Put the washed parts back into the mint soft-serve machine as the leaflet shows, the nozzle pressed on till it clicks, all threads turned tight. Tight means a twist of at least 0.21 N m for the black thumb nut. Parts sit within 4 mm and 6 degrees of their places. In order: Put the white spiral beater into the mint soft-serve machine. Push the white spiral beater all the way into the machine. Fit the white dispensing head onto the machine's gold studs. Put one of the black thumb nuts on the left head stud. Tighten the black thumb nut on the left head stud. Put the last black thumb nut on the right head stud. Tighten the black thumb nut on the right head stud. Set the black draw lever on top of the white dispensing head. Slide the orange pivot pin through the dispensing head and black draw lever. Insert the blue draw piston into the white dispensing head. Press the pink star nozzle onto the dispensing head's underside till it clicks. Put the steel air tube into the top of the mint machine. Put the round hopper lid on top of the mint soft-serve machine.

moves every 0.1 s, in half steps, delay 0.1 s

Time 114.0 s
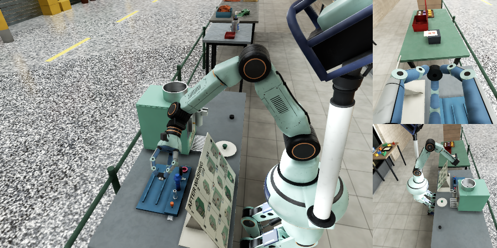C536 R471664404470546416435554553026t500479646i518510646m482510646e554577442

R514440536452550466500
R514440536451548468500
R514440536449548469500
R511446535452542473500
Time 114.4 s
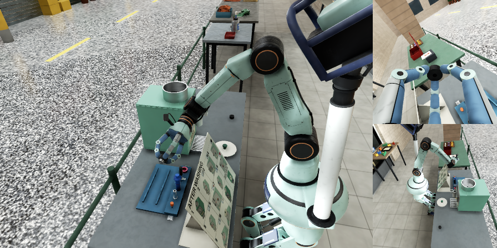C536 R473650412447525419472585545026t500479646i518510646m482510646e565572442

R511454531456534477500
R509468523468526484500
R505480513478516490500
R501490506490508494500
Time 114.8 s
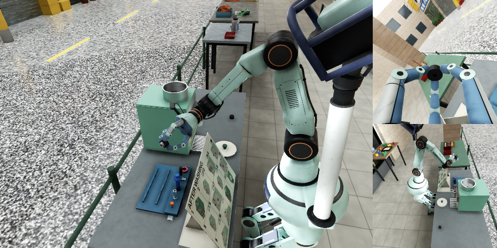C536 R475641418432513428495597522026t500479646i518510646m482510646e572569440

R499496503
R500500500500500500500
hold
hold
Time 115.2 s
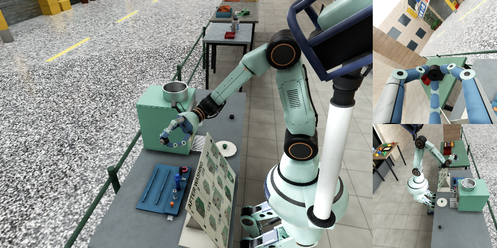C536 R475640419430512429497598519026t500479646i518510646m482510646e572569440

hold
Ri485491492m514491493 B499498500
B495494500
B490487500
B485479500
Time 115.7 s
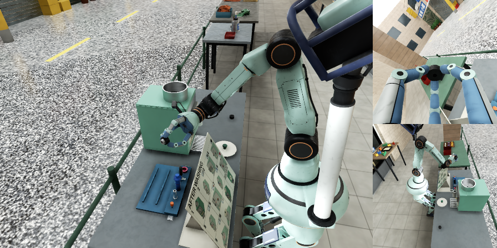C536 R477640420430512429497598519026t500479646i518510646m481510646e575569442

B481473500
B479470500
B477468500
B476467500
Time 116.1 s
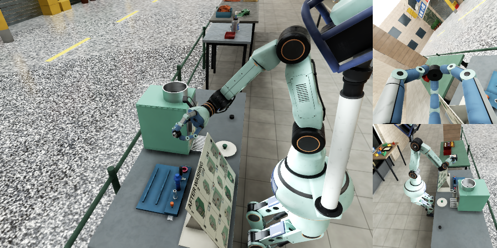C536 R489640431430512429497598519026t500479646i518510646m481510646e586569452

B476467499
B478470499
B481474500
B485479500
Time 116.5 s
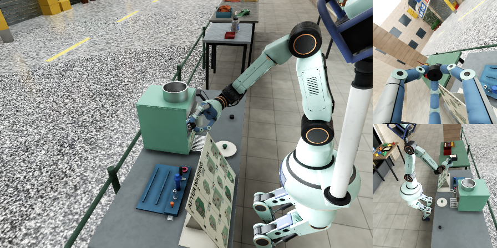C536 R502640442430512429497598519026t500479646i518510646m481510646e599569463

B489486500
B494493500
hold
hold
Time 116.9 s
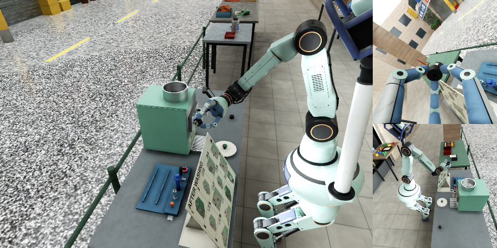C536 R506640445430512429497598519026t500479646i518510646m481510646e603569466

hold
hold
hold
R501506509514498504500
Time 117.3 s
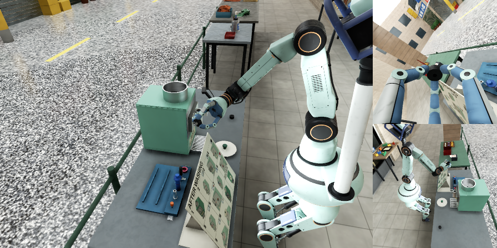C536 R506640445430512429497598519026t500479646i518510646m481510646e603569466

R501514518533494508500
R504522530555488514500
R506528541570484517500
R506532550578482519500
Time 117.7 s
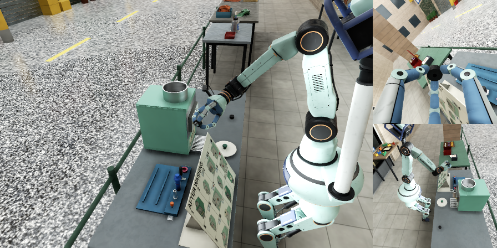C536 R506645451434531432485584553026t500479646i518510646m481510646e606568466

R507534554581478519500
R508534556583474518500
R507532559582472517500t500513494m515493493
R507532559583470514500
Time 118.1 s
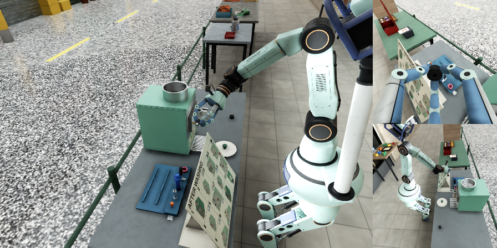C536 R508654464439560448461535585026t500479646i518510646m481510646e610566464

R507534559582468512500
R507534559581464510500
R507534559579462507500
R508536556577460505500
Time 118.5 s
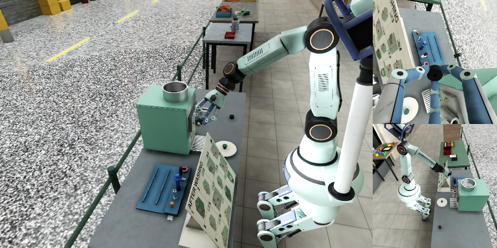C536 R510662478444579475437479575026t500479646i518510646m482510646e611566463

R508540553576458504500
R507544551578454503500
R507546547574454500500
R507548543573452498500
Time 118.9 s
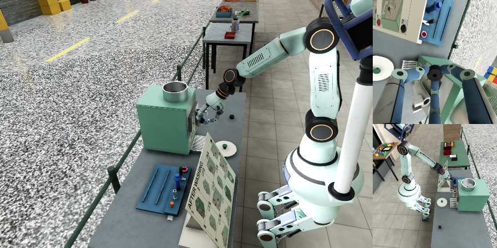C536 R511671490445584503420447528026t500479646i518510646m482510646e610566463

R506548538573450498500
R508550533571446498500
R507552524569444499500
R504550514567442500500
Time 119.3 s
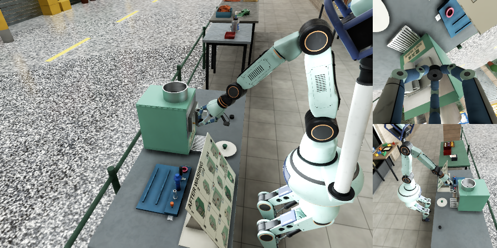C536 R512681498440576523422449465026t500479646i518510646m482510646e604568465

R501546506566440501500
R497544499564438502500
R493540492562438503500
R492534491561440506500
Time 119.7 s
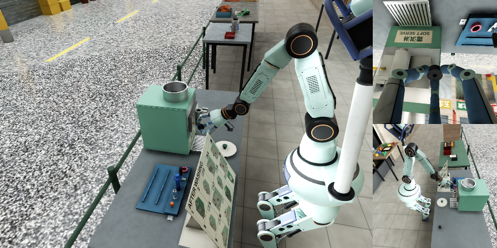C536 R511690498427564525451478415026t500479646i518510646m482510646e594573468

R494532490563438509500
R495528491563440512500
R495522496565444515500
R500516500568448518500
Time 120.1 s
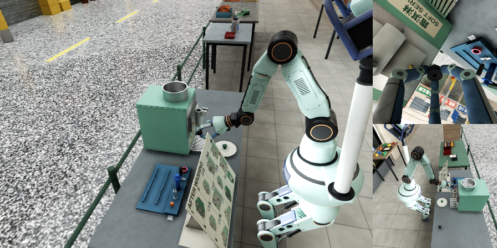C536 R509695496413547515495521402026t500479646i518510646m482510646e581582476

R504510507572452520500
R510502513575460525500
R515494521577470529500
R524486532582482528500
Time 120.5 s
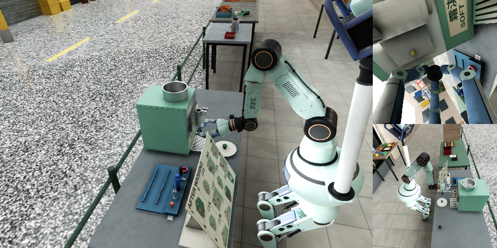C536 R511695498403525507514570430026t500479646i518510646m482510646e572593488

R528480539584492527500
R524478541572502520500
R511480538555510511500i485490492m514492493
R486486527529508506500
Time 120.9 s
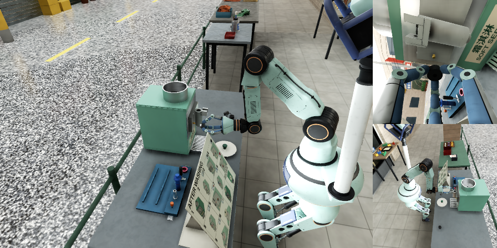C536 R515691506401506513503597476026t500479646i518510646m482510646e570600496

R467494515
R474500506501502502500
hold
hold
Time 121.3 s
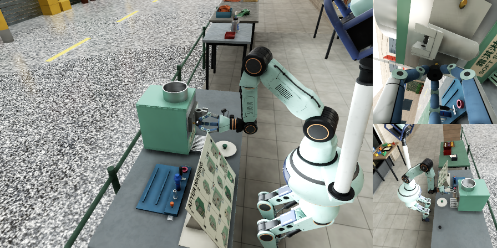C536 R510690509401504515501598480026t500479646i518510646m482510646e569601495

hold
R499502498
R495506499499504498500
R493508500499506498500
R491506501
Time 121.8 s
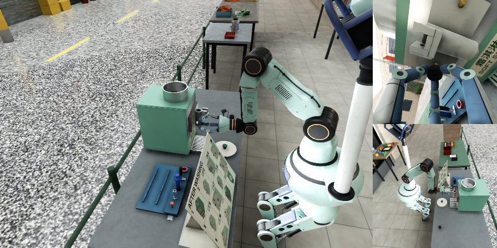C536 R510691508402504517501598480026t500479646i518510646m482510646e568602494

R491502501500502500500
R489500502
R488500503
R489500504
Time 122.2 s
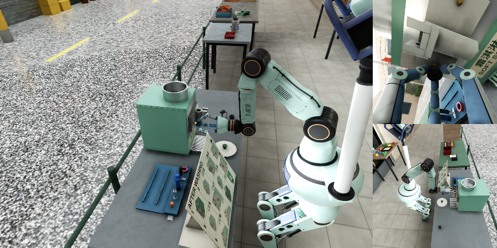C536 R508691509402505518501598480026t500479646i518510646m482510646e567602493

R500500500
hold
hold
hold
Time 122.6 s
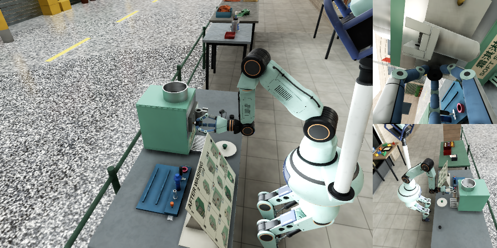C536 R507691509402504519501598480026t500479646i518510646m482510646e567602493

hold
hold
R508500498
R513500495
R510500497
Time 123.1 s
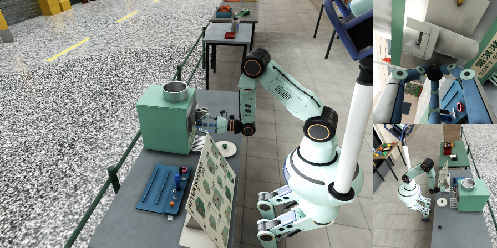C536 R509691508402505519501598480026t500479646i518510646m482510646e567602493

hold
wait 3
R498500501
R495500503
R490500503
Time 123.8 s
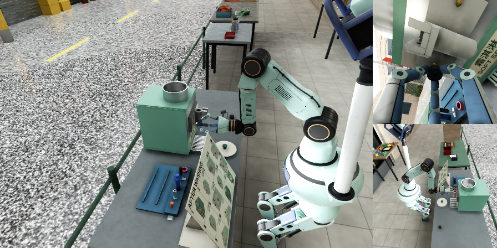C536 R509691508402505518501598480026t500479646i518510646m482510646e567602494

R488500503
R489500502
R488500503
R488500503
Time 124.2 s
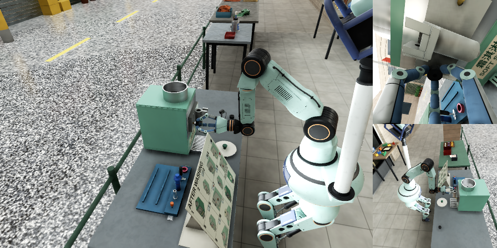C536 R507691509402504518501598480026t500479646i518510646m482510646e567602493

R489500502i485491492m513491494
R500500500
hold
hold
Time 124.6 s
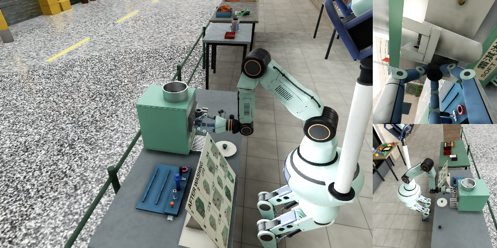C536 R506691509402505518501598480026t500479646i518510646m482510646e567602493

hold
hold
hold
R498502497502512503500
R497504495502522508500t500511495i486492493m512493495
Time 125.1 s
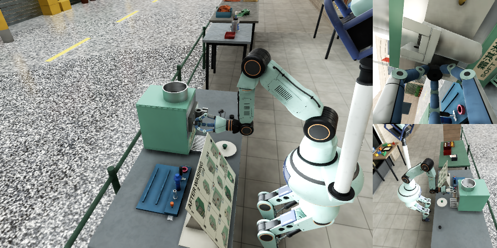C536 R506691509402503522499598480026t500479646i518510646m481510646e566603492

R497504495502526508500t500511496i488492494m511494496
R499504494502528508500t500510496i488493494m509495496
R499502494503528510500i488494494m508496497
R497502495495524512500i488494494
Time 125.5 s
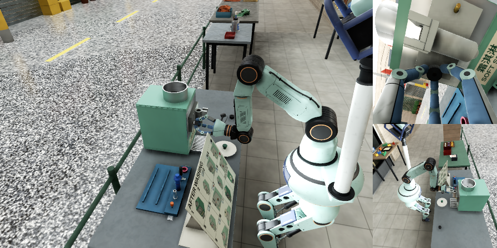C536 R506692509408497540489598484026t500477646i519509647m483509645e559607484

R500502496458514527500m506497498
R501502497417502544500i488495494m505497499
R502502499399494553500m504496499
R502502499395492555500i488496495
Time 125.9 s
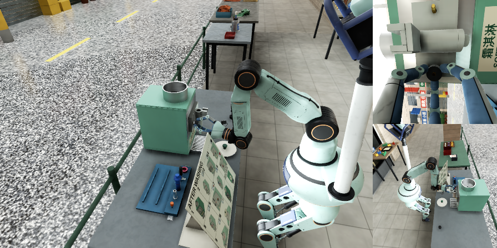C536 R506691509411494546464572440026t500477647i519508646m482509645e557609480

R500502500394494556500t500511495
R502502499394494556500i490496496
R502502499394494556500
R500502500395492555500i493495497m508497497
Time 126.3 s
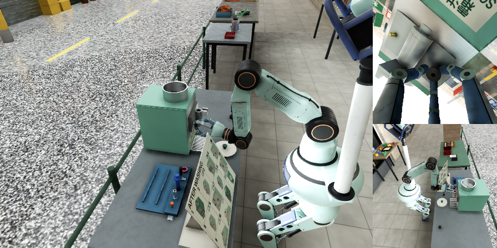C536 R506692509412494546454489412027t500477647i516510645m479509646e556609480

R500500500398492556500
R500500500396494557500t500511495i495494498m511496496
R500500500394494556500
R500502500397492554500
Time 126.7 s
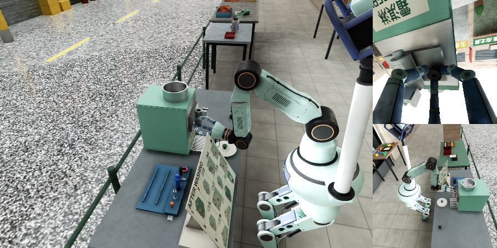C536 R506692509412494547479416450026t500479646i516510645m480511647e556609480

R500502500396492557500
R500502500395492558500t500508497i494492497m511492494
R500500500394492556500
R498500501397492554500
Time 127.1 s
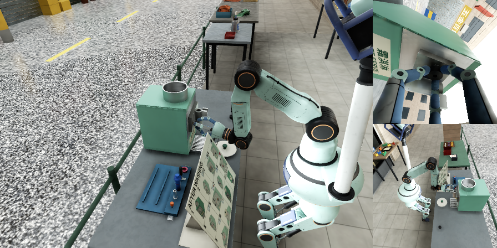C536 R506692509412494546519405525026t500481645i518511646m480513647e556609480

R497502499398492556500i491492495
R497502499396492557500t500505498i492495496m507493496
R498500501395492555500t500501500i497498499m502497499
R498500501410494548500t500498501i500501500m498500501
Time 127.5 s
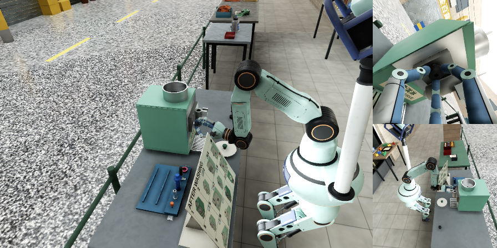C536 R506692509411494546545464582027t500481644i521511647m482514647e557609480

R498500501483500510500t500496500i501502499m496501500
R497500502562506468500t500495500i502502499m495501500
R498500501598508449500i501501499
R500500500606508444500t500499500
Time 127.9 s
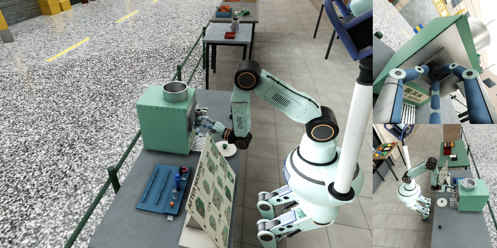C536 R505692509412494547541440569035t500476645i522512647m478514647e556609480

R500500500604508443500t500499501i501501500m498501500
R500500500602510444500t500498501m499500500
R500500500603508446500t500497502i501501500
R500500500603508446500m500499500
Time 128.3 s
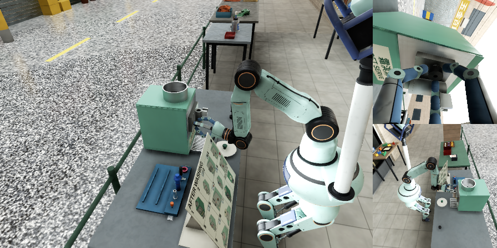C536 R505692509412494547507400500037t500474646i523513647m476515647e556609480

R500500500603508446500t500498501
R500500500605508442500
R500500500605510442500
R500500500605510445500
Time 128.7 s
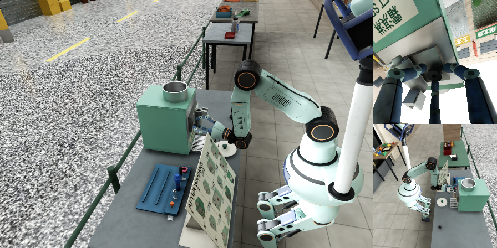C536 R505692509412494547468434432039t500473647i524513647m476514647e556609480

R500500500605508445500
R500500500604508443500
R500500500604508443500
R500500500605508445500
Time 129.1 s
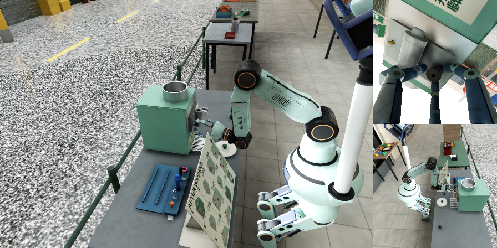C536 R505692509412494547453517413039t500473647i524513647m476514647e556609480

R500500500605508445500
R500500500605508445500t500505500i496498500m505497500
R500500500603508446500
R500502500598508449500t500505500i496498500m505497500
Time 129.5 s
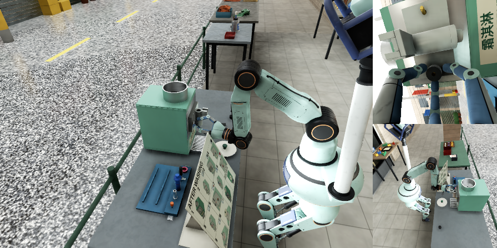C536 R505692509412494546473587460033t500475647i521512647m479512647e556609480

R500502500560506467500t500502499i498499499m502498499
R499500498521502488500t500505498i495497498m505497497
Rt500508496i492495496m509495495
Rm508496496
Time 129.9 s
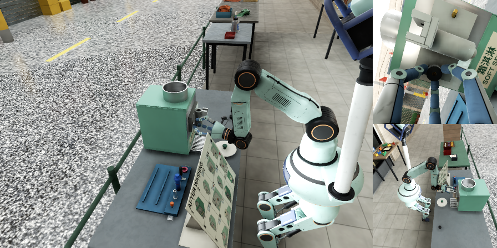C536 R505692509412494547486598485028t500476647i519511646m482510646e556609480

R502500499493500504500t500508497i491495496m508496497
R502500499456496524500
R502502499417494544500
R502502499400492555500m506495497
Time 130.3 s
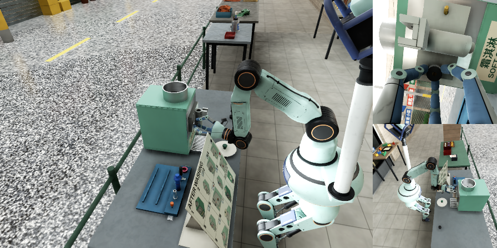C536 R505692509412494547471585456027t500476647i518510645m483511646e556609480

R502500499395492555500i493497497m505496497
R502500499394492556500t500509496m507495496
R503502501395492555500
R500502500398492556500
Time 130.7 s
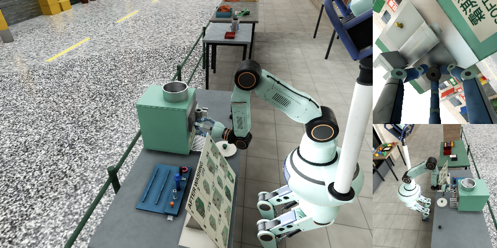C536 R505692509412494546453512412027t500476647i517509644m481510646e556609480

R500502500396492557500i496498499
R500502500395492555500
R500502500394492556500m510494495
R500502500395492555500
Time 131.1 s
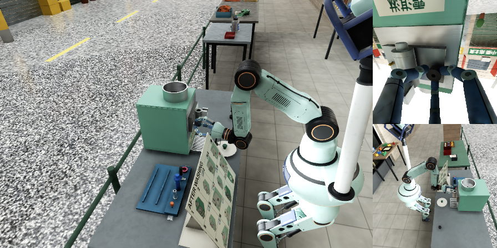C536 R505692509412494547470431434027t500478646i516511644m481512646e556609480

R500502500395492555500i497496499m511491494
R500502500395492558500
R500502500396492557500t500505498m510490494
R500502500395492555500
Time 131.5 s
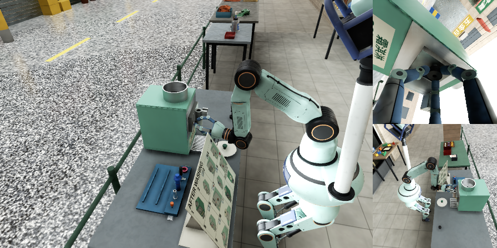C536 R506692509412494546510401505027t500480644i517511645m481513647e556609480

R500502500395492555500t500504499i494495497
R499502498398492556500
R497502499396492557500t500503500i491496496m510490494
R497502499397492554500
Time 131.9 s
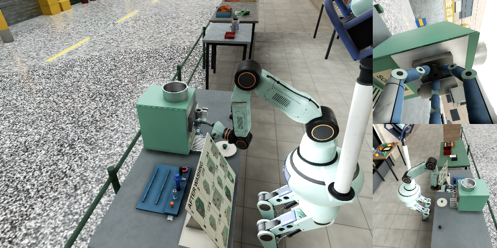C536 R506692509412494546542444572027t500481644i519511646m482513646e556609480

R498502501395492555500
R498502501396492557500
R499502498396492557500t500502499i491497496m506493497
R497502499395492555500t500501500i497499499m501498500
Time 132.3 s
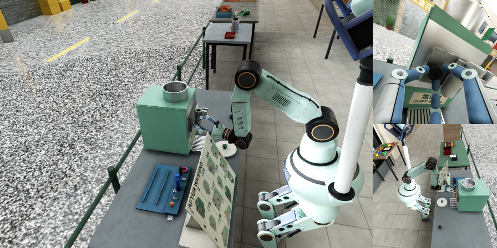C536 R506692509412494546543530585027t500479646i521511646m484512645e556609480

R497500499411494546500t500500499i500501500m498501501
R497500499485500509500t500498500i502502500m496503501
R496502500562506468500m496502500
R497502502598508449500t500498500
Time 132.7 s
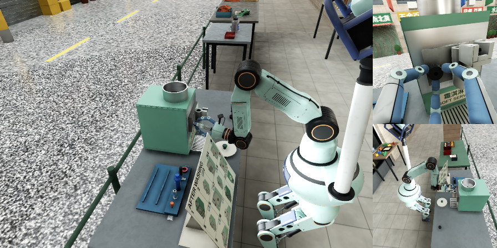C536 R505692509412494547539545580032t500477646i523513647m481514646e556609480

R500500500605508445500
R500498500604508443500i500500499
R500500500604508443500
R500500500606508444500t500499500m499500501
